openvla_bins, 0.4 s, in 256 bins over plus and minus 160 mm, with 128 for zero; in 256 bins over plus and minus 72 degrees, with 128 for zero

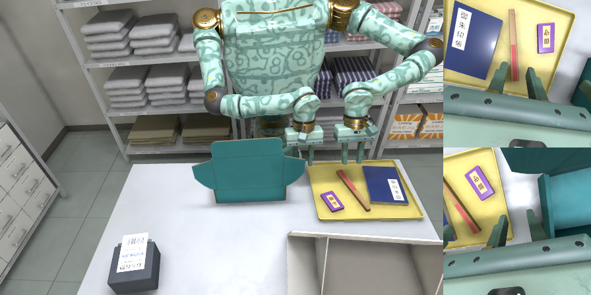R 268 49 971, 11 88 46, -99 7 9, 34. L 422 41 955, 10 91 41, -99 6 10, 34. Base. Camera 827, -11 -74 -66

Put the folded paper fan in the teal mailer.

128 128 128 128 128 128 80 128 128 128 128 128 128 79 127 192 128
